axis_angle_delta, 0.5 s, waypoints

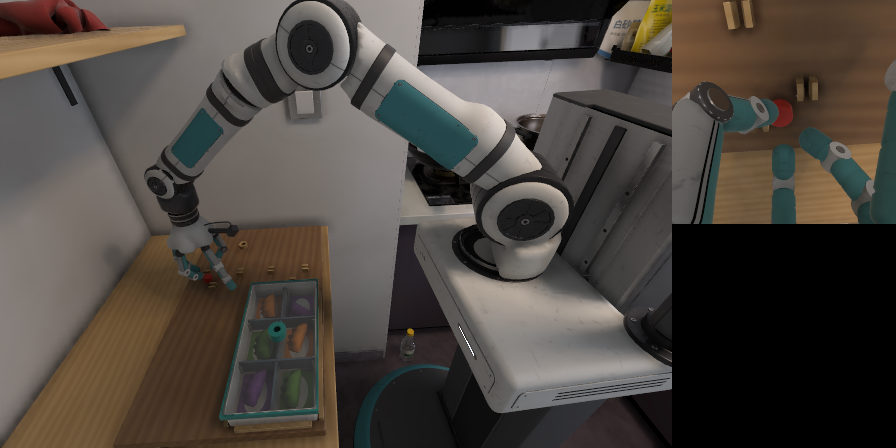R 648 -221 72, 1 1 -100, 88 48 1, 25, tips 0 -21 144, 108 -35 134, 12 16 144, -13 17 144, -109 -35 133. Base. Camera 366 363 598, -7 -81 -59, -99 11 -3

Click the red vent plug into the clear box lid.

position: 0.4 -0.4 -0.1; rotation: 0.03 -0.49 0.87 0.9; gripper: 3.4; thumb: 0.0 -0.5 0.3; index: 0.4 -0.1 -0.4; middle: 0.3 0.4 0.2; ring: -0.2 0.3 0.3; little: -0.4 -0.2 -0.4
base: 0.0 0.0 0.0
